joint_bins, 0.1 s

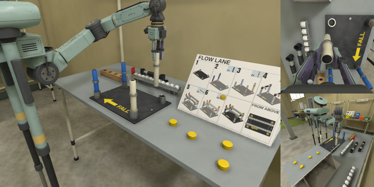R joints -6 116 81 70 -112 -107 23, 705 -304 251, 0 1 -100, -100 2 0, 26. Torso joints 602. Base. Camera -47 -928 485, 64 64 -42, 70 -71 -2

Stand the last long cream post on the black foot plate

136 128 130 125 129 129 124 2 127 128 128 128
